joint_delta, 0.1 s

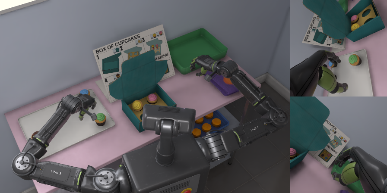R joints 31 84 -11 109 86 -48 6, 503 -385 207, 41 13 -91, 87 27 42, 22, tips 15 28 125, 24 65 125, 6 65 126, -10 40 66, -21 39 59. L joints 90 58 -74 114 80 -67 3, 495 186 154, 22 13 -97, -63 78 -4, 64, tips 15 -7 125, 24 -86 126, 6 -87 125, -10 -41 65, -22 -39 59. Torso joints 362. Base. Camera -599 313 1422, 63 -24 -74, -37 -93 -1

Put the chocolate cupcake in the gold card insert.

R498500499500499501500501t500500500i500500499r500500500l500500500 L484564496442573522352500t500501500m500500501r500500500l500500500 T501 B500500500
